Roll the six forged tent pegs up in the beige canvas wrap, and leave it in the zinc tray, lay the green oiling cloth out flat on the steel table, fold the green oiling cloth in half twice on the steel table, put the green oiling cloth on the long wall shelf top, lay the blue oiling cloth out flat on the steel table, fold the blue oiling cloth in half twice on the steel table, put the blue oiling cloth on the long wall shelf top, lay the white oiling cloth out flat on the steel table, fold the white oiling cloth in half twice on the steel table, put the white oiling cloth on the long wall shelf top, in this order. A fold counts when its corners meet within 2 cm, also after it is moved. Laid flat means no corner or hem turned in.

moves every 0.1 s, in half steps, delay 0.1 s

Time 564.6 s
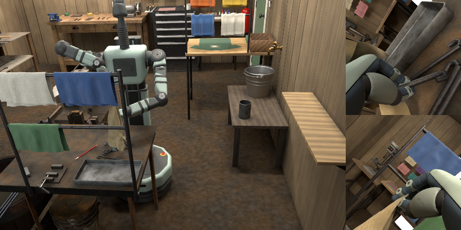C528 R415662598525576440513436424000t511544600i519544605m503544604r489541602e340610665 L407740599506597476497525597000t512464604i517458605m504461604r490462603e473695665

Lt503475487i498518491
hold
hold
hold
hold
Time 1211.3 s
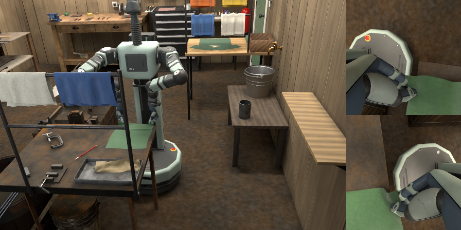C528 R404747686532569436469572562000t513532605i518542605m503541606r490541602e349660685 L452747682455569444456428447000t513469605i518457606m503458606r490459602e504662668

Rt500507500m500497499 Lt501486495i499508497m501505497
Rt501512496i498495498m500496498 Lt502475489i498515493m501508495
Rt502523490i497488495m501492496 Lt504468484i498519491m501510494
Rt504530484i497482492m502489494
hold
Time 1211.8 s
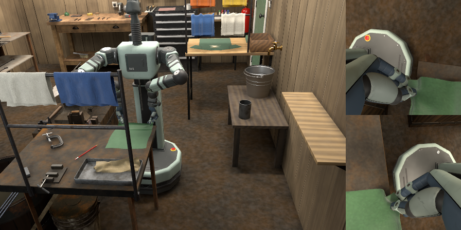C528 R404747686532569436469572562000t514536605i521540605m503539606r490538602e349660685 L452747682454569444456428447000t513467605i518459605m504459606r490461602e504662668

Rt503528485
hold
hold
hold
R501496502m502491495 L500498500502500499500
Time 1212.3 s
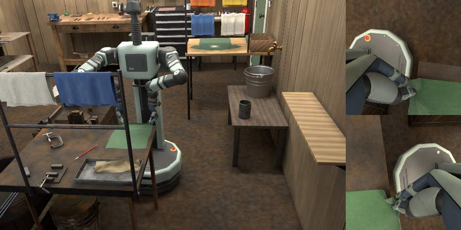C528 R404747686532569436468572562000t512536605i518540605m502539606r490538602e349660685 L452747682454569444456428447000t513467605i518459605m504459606r490461602e504662668

R500494500 L499494498
R498488497503502501500i497483491 L500488496502498499500
R499482494504502502500 L500482496503498498500
R499478494504502502500 L499478494504498495500
R499478494505502502500m501490494 L499478494504498495500
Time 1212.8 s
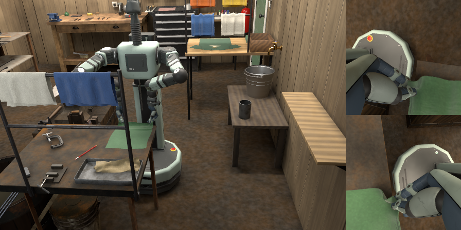C528 R404744684531571437468570564000t513536604i518541605m504539606r490538602e349658684 L451744681456571445456430444000t513467605i518459605m504459606r490461602e504659667

R500480496506500503500e497488499 L499478494
R501480493504500502500e500488500 L499480494503498498500
R501486497 L500486496
R501490497501502502500 L501492497502500499500
L500494500502500499500
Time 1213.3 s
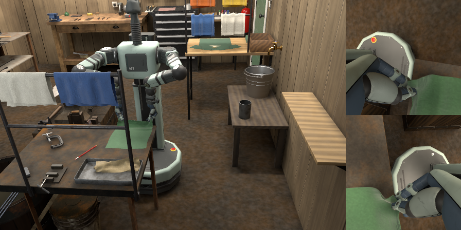C528 R403739683529574439468567567000t512536604i518541605m502539606r490538602e350653684 L451740679458574447454433442000t513467605i518459605m504459606r490462602e503654667

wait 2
L499500503
hold
R499496498 L499496498
R498492492502500499500 L500492491
R497484483503500501500 L499484482502500499500
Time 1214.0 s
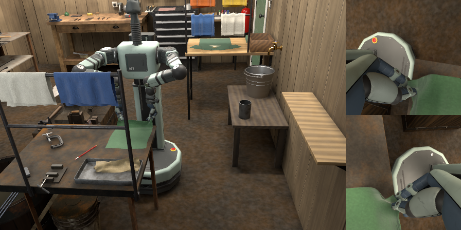C528 R403739683529574439468567567000t512536604i518541605m502539606r490538602e350653684 L451739679459574447454433441000t513467605i518459605m504459606r490462602e503653667

R498478476 L498478476502500496500
R498472469503500501500 L497472470502500496500
R495470464504500502500 L495470464503500498500
R494468462504500502500 L494468462503500498500e511480503
R496468461503500501500 L496468461503500498500e506478503
